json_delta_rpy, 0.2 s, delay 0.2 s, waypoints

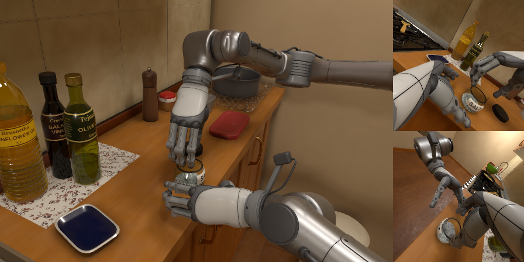R 644 -392 91, 0 0 -100, 58 82 0, 64, tips 12 10 134, 25 89 136, 7 91 135, -12 86 131. L 654 -321 53, -5 -91 -41, -100 6 0, 104, tips 9 10 133, 25 -112 135, 6 -113 135, -11 -113 131. Camera 832 134 429, -31 -84 -46, -95 32 5

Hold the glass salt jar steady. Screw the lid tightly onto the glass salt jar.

{"right": {"position": {"x": -20.4, "y": -54.0, "z": 27.1}, "rotation": {"roll": -0.3, "pitch": 0.0, "yaw": 12.3}, "grip": 0.80, "thumb": {"thumb_x": -1.2, "thumb_y": -8.0, "thumb_z": 0.0}, "index": {"index_x": -0.3, "index_y": 10.5, "index_z": 0.0}, "middle": {"middle_x": 0.0, "middle_y": 10.4, "middle_z": 0.0}, "ring": {"ring_x": 0.0, "ring_y": 14.6, "ring_z": 0.0}}, "left": {"position": {"x": -0.7, "y": 0.1, "z": 0.5}, "rotation": {"roll": 0.0, "pitch": -0.1, "yaw": 0.0}}}
